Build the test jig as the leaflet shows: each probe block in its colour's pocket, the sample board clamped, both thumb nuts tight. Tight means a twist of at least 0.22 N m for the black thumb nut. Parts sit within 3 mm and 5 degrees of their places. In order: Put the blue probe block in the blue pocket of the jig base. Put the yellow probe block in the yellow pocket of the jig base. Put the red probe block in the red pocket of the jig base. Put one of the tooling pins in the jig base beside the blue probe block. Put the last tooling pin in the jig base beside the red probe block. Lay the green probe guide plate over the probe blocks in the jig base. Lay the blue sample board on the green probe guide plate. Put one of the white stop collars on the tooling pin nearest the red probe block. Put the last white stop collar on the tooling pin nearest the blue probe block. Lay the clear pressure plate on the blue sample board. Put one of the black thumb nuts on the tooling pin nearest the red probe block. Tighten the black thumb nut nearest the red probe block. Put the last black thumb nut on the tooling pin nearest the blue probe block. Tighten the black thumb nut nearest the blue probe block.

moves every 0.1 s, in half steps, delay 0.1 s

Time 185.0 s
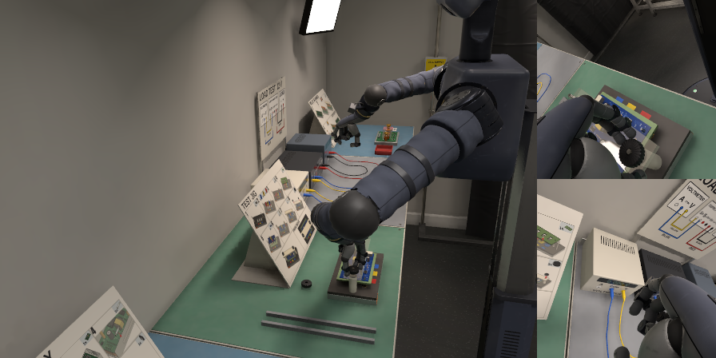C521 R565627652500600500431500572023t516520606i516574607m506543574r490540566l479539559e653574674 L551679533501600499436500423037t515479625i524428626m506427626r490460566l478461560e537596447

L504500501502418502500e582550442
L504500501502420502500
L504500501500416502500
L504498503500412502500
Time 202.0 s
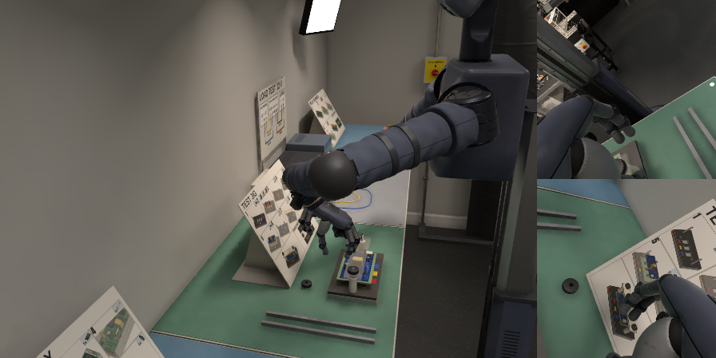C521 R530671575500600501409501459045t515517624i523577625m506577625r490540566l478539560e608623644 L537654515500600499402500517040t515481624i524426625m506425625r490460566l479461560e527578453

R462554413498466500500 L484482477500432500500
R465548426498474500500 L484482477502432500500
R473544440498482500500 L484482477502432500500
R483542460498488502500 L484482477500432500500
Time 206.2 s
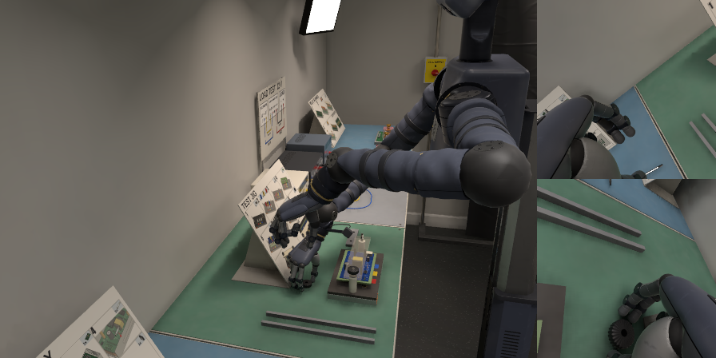C521 R520701551499600500426500433038t515520624i523573625m506574625r490540566l478539560e592628620 L510627481500600500595500469040t515481624i524426625m506425625r490460566l479461560e578562407

Ri500495500m500495500
Rt500503500i500495500m500495500
Rt500503500i500495500m500495500
Rt500504500i500495500m500495500
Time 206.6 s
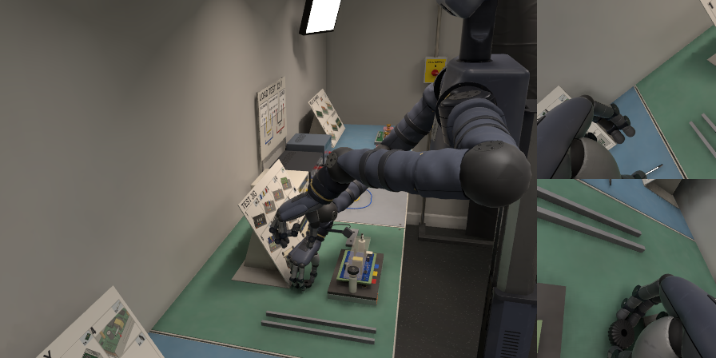C521 R520701551499600500426500433029t515524624i523568625m506568625r490540566l478539560e592628620 L510627481500600500595500469040t515481624i524426625m506425625r490460566l479461560e578562407

Rt499500500i500499500m500499500
Rt500505499i500498499m500498499r500500499
Rt501511497i499496498m500496498r500500497l501500497
Rt501515496i499494498m500494497
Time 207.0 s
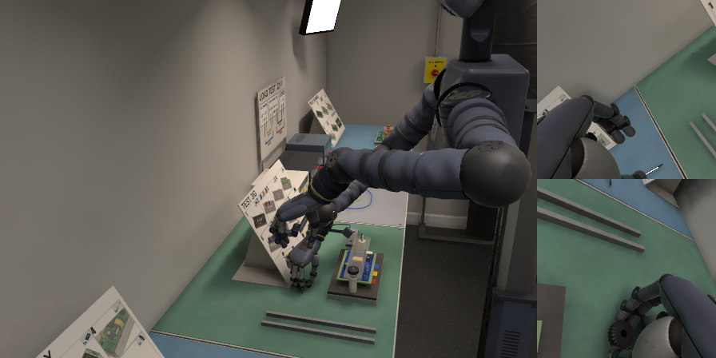C521 R520701551499600500426500433026t515524624i524566626m506565626r490540566l478539560e592628620 L510627481500600500595500469040t515481624i524426625m506425625r490460566l479461560e578562407

Rr500500497
R500500500i499493499m500493498r500500497l501500498
Rt501513497l501500498
Ri499492498r500500497l500500498
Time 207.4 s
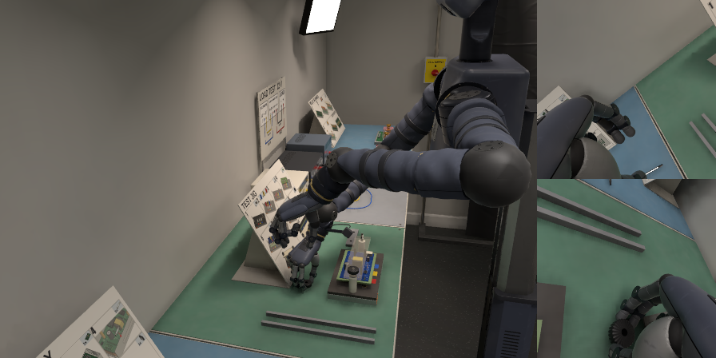C521 R520701551499600500426500433024t516526624i524566625m506565625r490540562l479539556e592628620 L510627481500600500595500469040t515481624i524426625m506425625r490460566l479461560e578562407

Rr500500497l500500498
R500492500
R500478500i499493498r500501498l500501498
R505460505498496500500
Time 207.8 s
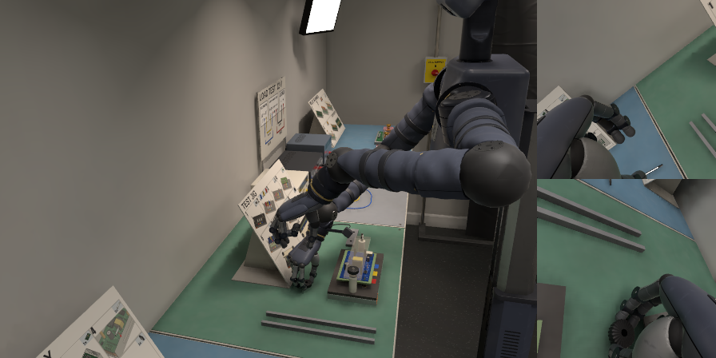C521 R520701551500600500426500433024t515526624i524565625m506565625r490540559l479539554e592628620 L510627481500600500595500469040t515481624i524426625m506425625r490460566l479461560e578562407

R512446510498490498500
R530440522500484498500r500501499l500501499
R552442538500476500500
R570446550500470500500
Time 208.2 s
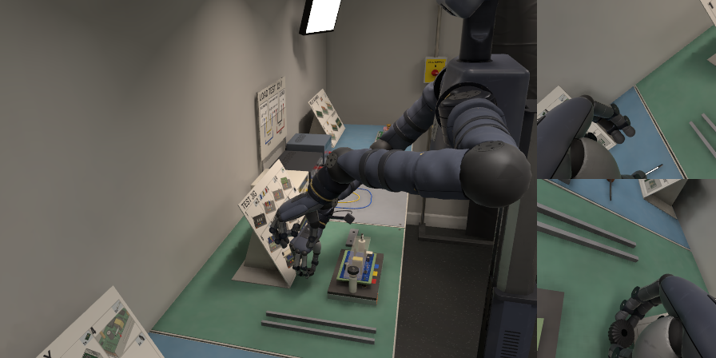C521 R523690553500600500431500428024t515526624i524565625m506565625r490541558l478541552e592625627 L510627481500600500595500469040t515481624i524426625m506425625r490460566l479461560e578562407

R577446555500466500500r499501499l500501499
R579450556500464498500
R577452555500462498500
R577454553500462498500
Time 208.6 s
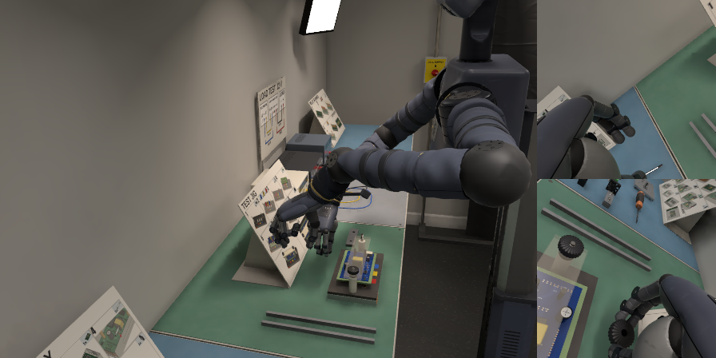C521 R538679564499600500450500413024t515526624i524565625m506565625r490542556l478542551e599616645 L510627481500600500595500469040t515481624i524426625m506425625r490460566l479461560e578562407

R577454555498462498500
R580458558498462498500e541442561
R582462559500464498500
R572480550500470498500
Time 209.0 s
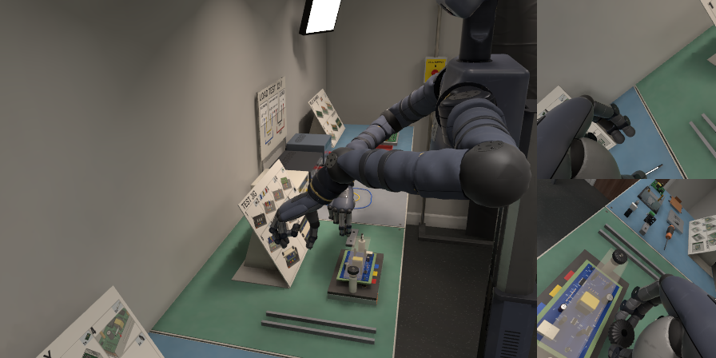C521 R557668577499600500479500402024t515526624i524565625m506565625r490542556l478542551e611602662 L510627481500600500595500469040t515481624i524426625m506425625r490460566l479461560e578562407

R552512536500478498500
R530534522500484498500
R511544508500490498500
R502536502500494498500
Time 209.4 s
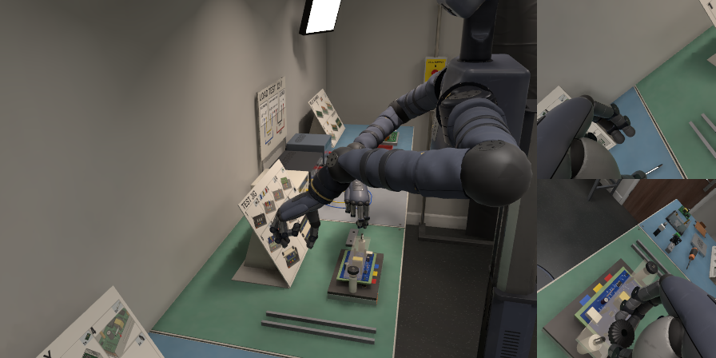C521 R567670584500600500493500400024t515526624i524565625m506565625r490542556l478542551e616600665 L510627481500600500595500469040t515481624i524426625m506425625r490460566l479461560e578562407

R500516500
hold
L502498500
hold
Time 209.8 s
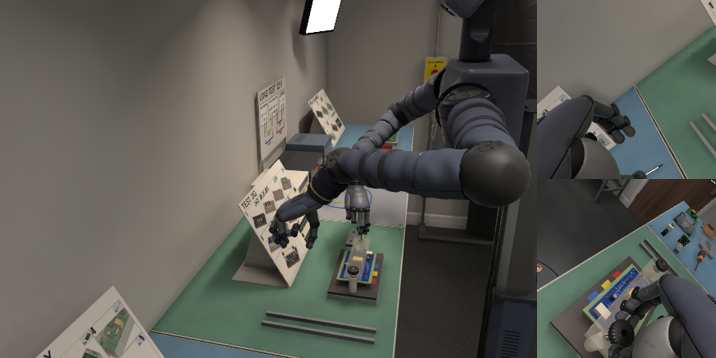C521 R567674584500600500496500400024t515526624i524565625m506565625r490542556l478542551e615602664 L510627481500600500595500469040t515481624i524426625m506425625r490460566l479461560e578562407

R500500500500500502500
R504502501498500502500
R506504501498500502500
R504506501
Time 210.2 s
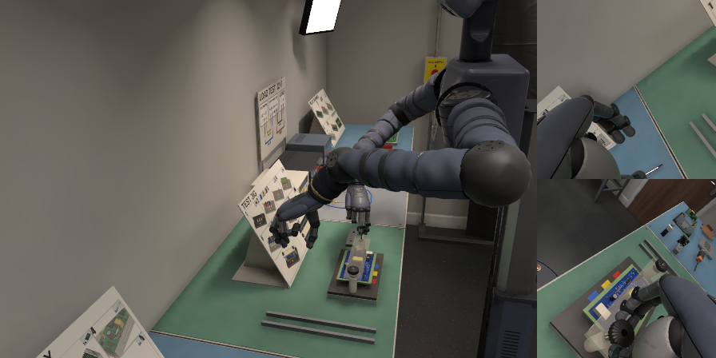C521 R568674584500600500496500400024t515526624i524565625m506565625r490542556l478542551e616602664 L510627481500600500595500469040t515481624i524426625m506425625r490460566l479461560e578562407

R502508500
R500510500
R498508500
R500506502
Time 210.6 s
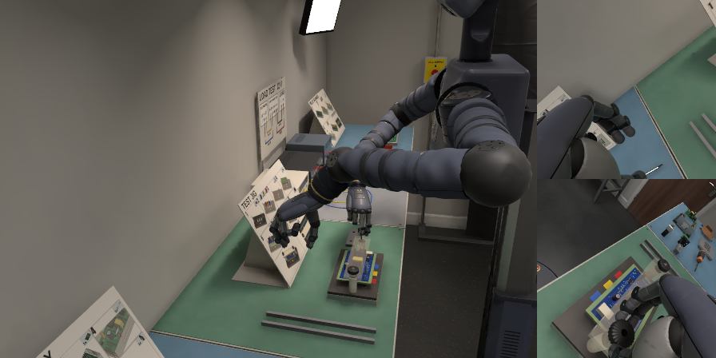C521 R568676584499600499496499400024t516526624i524565625m506565625r490542556l478542551e617602664 L510627481500600500595500469040t515481624i524426625m506425625r490460566l479461560e578562407

R500506502
hold
hold
R498510502
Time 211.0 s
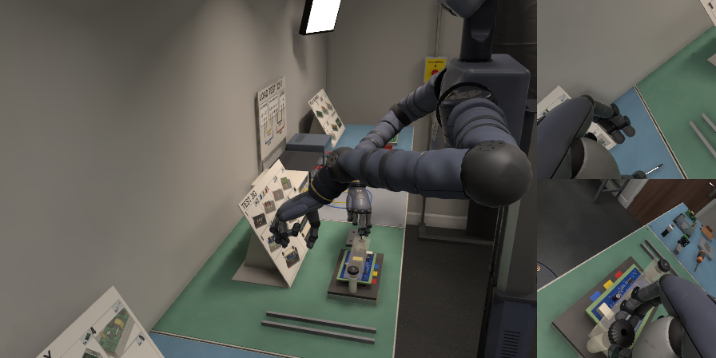C521 R568676584499600499496499400023t516526624i524565625m506564625r490542556l478542551e617602664 L510627481500600500595500469040t515481624i524426625m506425625r490460566l479461560e578562407

R500514502
R500518502
R498520502
hold
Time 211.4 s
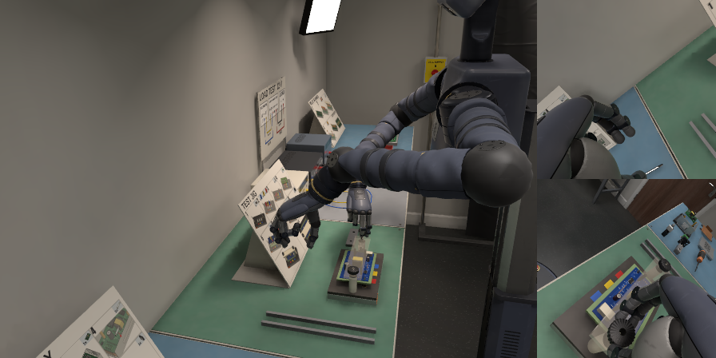C521 R568677584499600499496499400023t516526624i524565625m506563625r490542556l478542551e617603664 L511627481500600500595500469040t515481624i524426625m506425625r490460566l479461560e578562407

R498504500t502512498i498492498m500499500r500501499
Rt501512498
Rt501512497m500498499
Rt500513497i500495499m500496499
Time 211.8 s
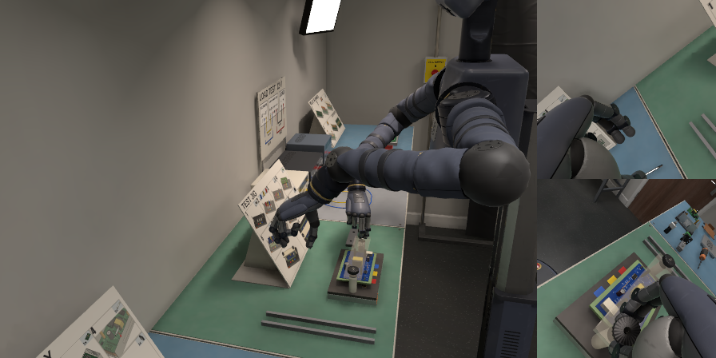C521 R568680585499600499496499400016t516529624i523561624m506560624r490543556l478542551e617604663 L510627481500600500595500469040t515481624i524426625m506425625r490460566l479461560e578562407

R499488494
R499480494t500513496
R499474496t501514496
R500474498t501507498i499494499m500498499
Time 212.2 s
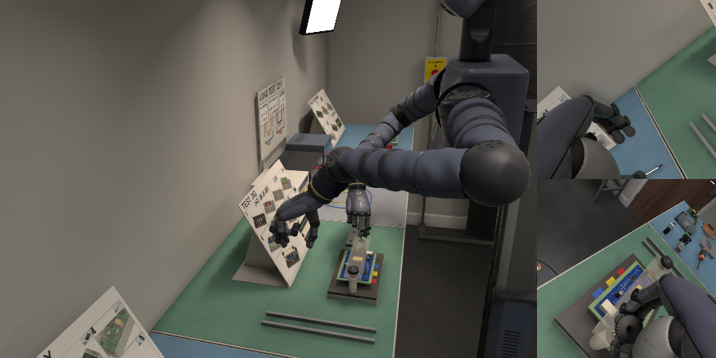C521 R568678584499600499496499400007t516536623i523559624m506556623r490543556l478542551e617603664 L510627481500600500595500469040t515481624i524426625m506425625r490460566l479461560e578562407

R502484500t500502500
Rt499497502i500497500m500500501
R500500502t500496502i500500501m500501502
Rt500498501r500500501l501499501
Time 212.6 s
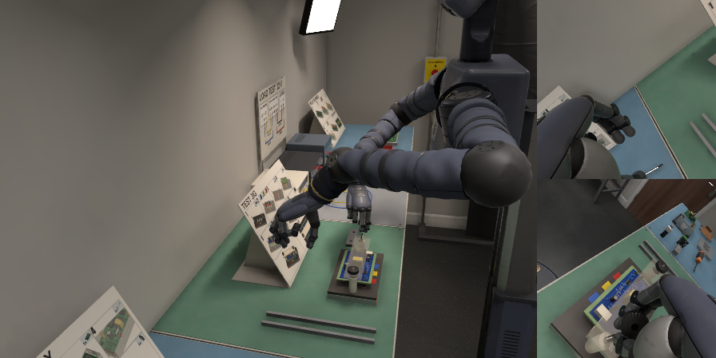C521 R568674584499600499496499400002t515538622i523555624m506555623r490543556l478542551e617602664 L510627481500600500595500469040t515481624i524426625m506425625r490460566l479461560e578562407

Rt500501500i500499500m500499500
Ri500499499m500499499l500500501
Rt500500499i500500499m500501499r500500499l500501499
Rt500498500i500502500m500503500
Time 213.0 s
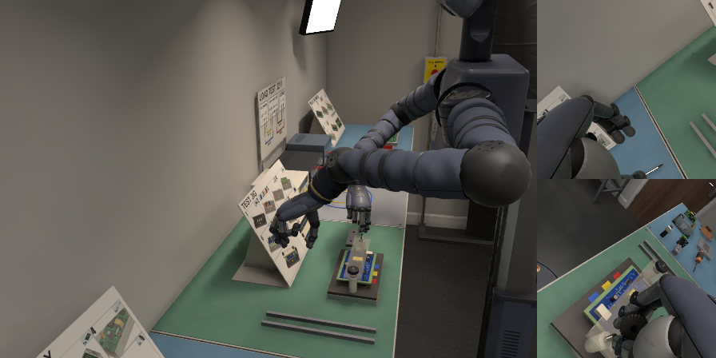C521 R568674584499600499496499400004t515536623i523556625m506555624r490543557l478541552e617602664 L510627481500600500595500469040t515481624i524426625m506425625r490460566l479461560e578562407

Rt500497500i500504500m500504500
Rt500495500i500505500m500505500
Rt500489501i500513501m500512501r500499504l500500503
Rt500489501m500512501l500499504
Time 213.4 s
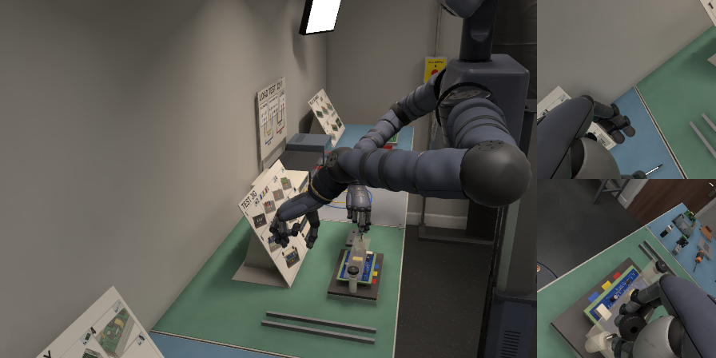C521 R568674584499600499496499400011t515533623i523559624m506559623r490542556l478542551e617602664 L510627481500600500595500469040t515481624i524426625m506425625r490460566l479461560e578562407

Ri501509501m500509501r500498507l501497506
Rm500504501l500499503
Rt500498500r500500504
Ri500501500r500500502l500500502
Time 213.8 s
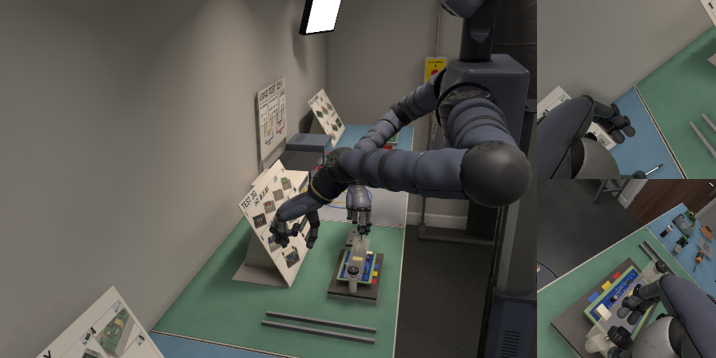C521 R568674584499600499496499400034t515522624i524571625m506572625r490540563l478540556e617602664 L510627481500600500595500469040t515481624i524426625m506425625r490460566l479461560e578562407

Rr500500502
Rr500500502
Rl501500501
hold
Rl500499501
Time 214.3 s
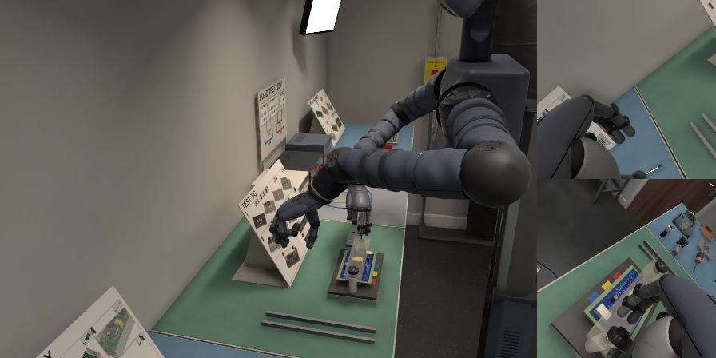C521 R568674584499600499496499400035t515521624i524572625m506572625r490540566l479540559e617602664 L510627481500600500595500469040t515481624i524426625m506425625r490460566l479461560e578562407

Rl500499501
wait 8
R500498502484500501500t500504500i500496500m500496500
R501498506467500500500i500495500m500495500
R500498510461500501500t500504500i500495500m500495500
R498498510463500501500t500504500i500495500m500495500
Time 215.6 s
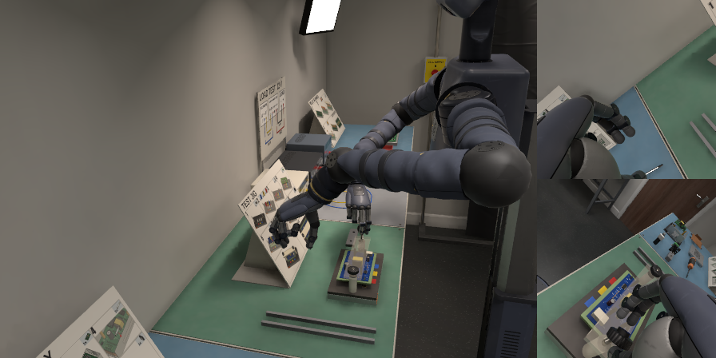C521 R568674584499599484496484401028t515525624i524568625m506568625r490540566l478539559e622602665 L510627481500600500595500469040t515481624i524426625m506425625r490460566l479461560e578562407

R499498506473500503500i500495500m500495500
R500498502483500503500t500503500i500495500m500495500
R498500500492500500500t500504500i500495500m500495500
Ri500495500m500495500
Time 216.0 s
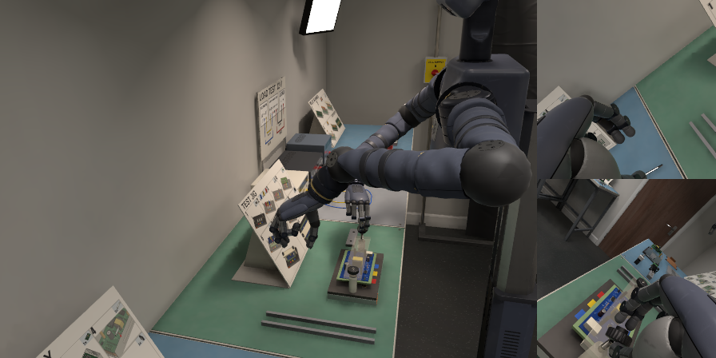C521 R568673585497595468496467406020t515528624i524563626m506563625r490540566l478539559e625604665 L510627481500600500595500469040t515481624i524426625m506425625r490460566l479461560e578562407

Rt500504500i500494500m500495500
Rt500499500i500496500m500499500
Rt500504499i499498499m500498499
Rt501509497i499497498m500496497r500500497l501501498
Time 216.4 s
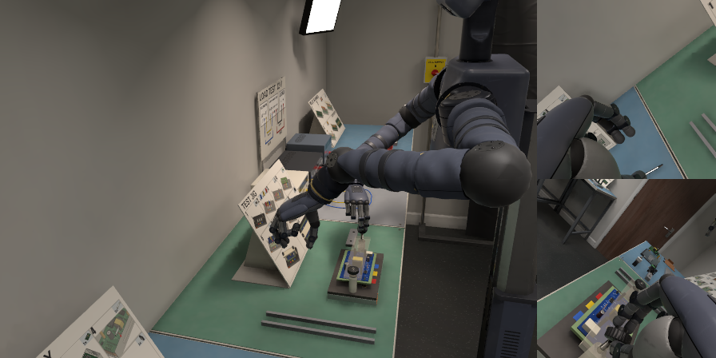C521 R568673585498594466496466406014t515529625i524558626m506559626r490540566l478539559e625604665 L510627481500600500595500469040t515481624i524426625m506425625r490460566l479461560e578562407

Rt501513496i499496498m500495497
Rr500500497l501500497
Ri499494498r500500497l500500498
Rt501509498m499495498r500500497l500500498
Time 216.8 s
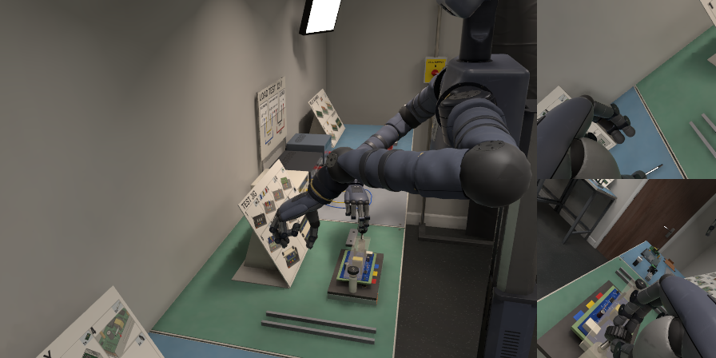C521 R568673585498594466496466406011t515532623i524558625m506559625r490540563l479540557e625604665 L510627481500600500595500469040t515481624i524426625m506425625r490460566l479461560e578562407

R500496500r500500497l500500498
R502486500
R500476500502500500500r500501497l500501498
R495470505508502500500
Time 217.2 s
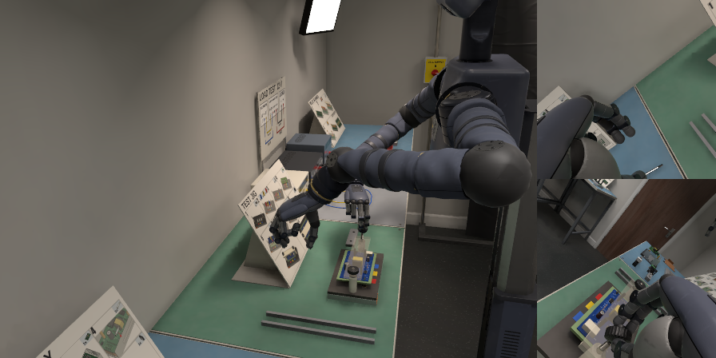C521 R568672585498594466496466406010t515533624i524558625m506557624r490540560l479540555e626604665 L510627481500600500595500469040t515481624i524426625m506425625r490460566l479461560e578562407

R487472514515506499500t501509498r500501497l500501498e489470514
R475488524523510498500e481470513
R467506532527512497500
R467516534529512495500i498493498r499501499l500501499
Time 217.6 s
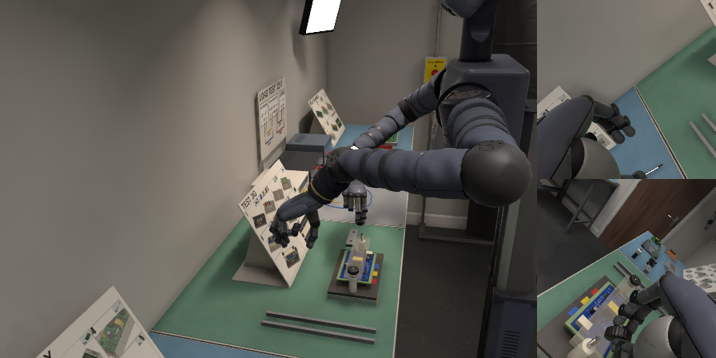C521 R565667588497597477492477403010t515533624i524558625m506557624r490541557l478541552e623599667 L510627481500600500595500469040t515481624i524426625m506425625r490460566l479461560e578562407

R467520532531512496500
R468520530533512496500
R470520529534512494500
R470520527532512494500
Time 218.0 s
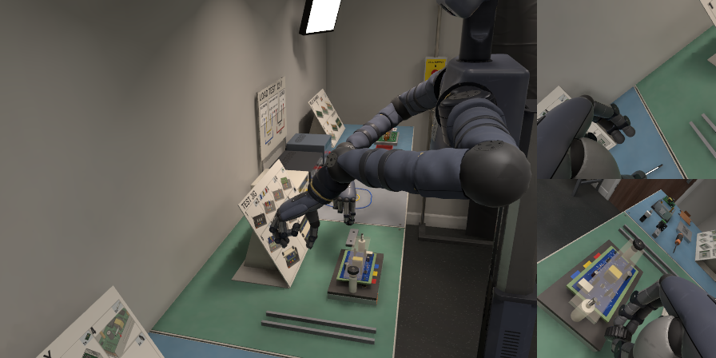C521 R558672596500600500483499402010t515533624i523558626m506557624r490542556l478542551e617597667 L510627481500600500595500469040t515481624i524426625m506425625r490460566l479461560e578562407

R471522525532514494500
R471524525532514492500
R473524525532512492500
R473530525532512490500
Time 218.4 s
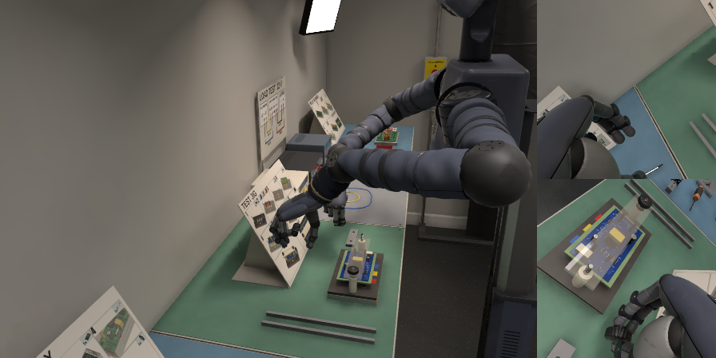C521 R552676603506597523474524406010t515533624i523558626m506557624r490542556l478542551e609598664 L510627481500600500595500469040t515481624i524426625m506425625r490460566l479461560e578562407

R473534523532512490500
R479542516531512490500
R486550510531512490500
R493554505526510491500e457522457
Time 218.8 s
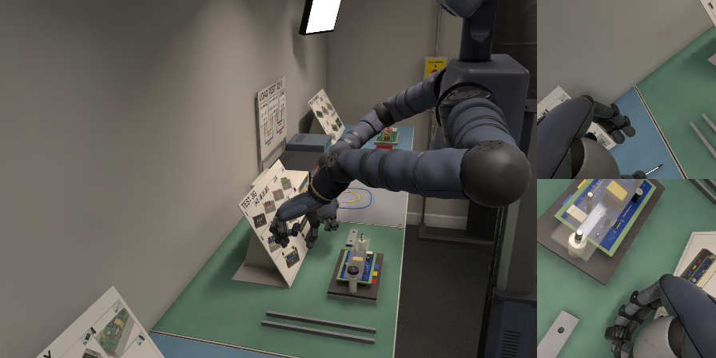C521 R547684608517588543469547417010t515533624i523558626m506557624r490542556l478542551e599601657 L510627481500600500595500469040t515481624i524426625m506425625r490460566l479461560e578562407

R496552499522508492500t502509497m501497499r500501499
R498546498515506495500
R500540498509504498500
R500524500
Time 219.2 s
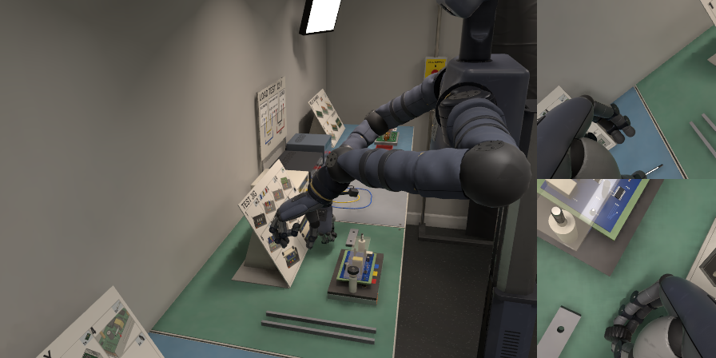C521 R546694609526579556467562428010t515533624i523558626m506558625r490543556l478542551e591606648 L510627481500600500595500469040t515481624i524426625m506425625r490460566l479461560e578562407

hold
R502500500500500500500
hold
hold
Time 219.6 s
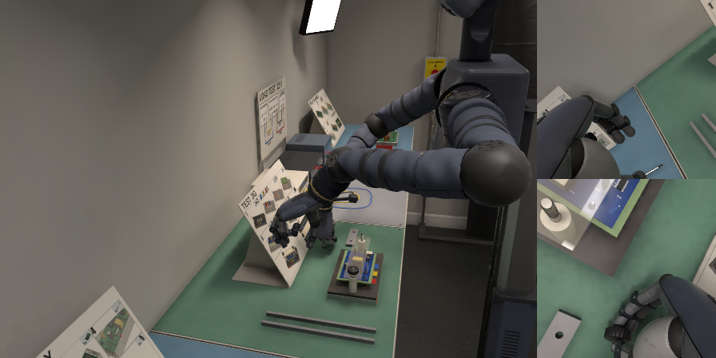C521 R546697609527578557467563430010t515533624i523558626m507558625r490543556l478542551e591608647 L510627481500600500595500469040t515481624i524426625m506425625r490460566l479461560e578562407

R500502500
R500508500
R500508500
R500506500
hold
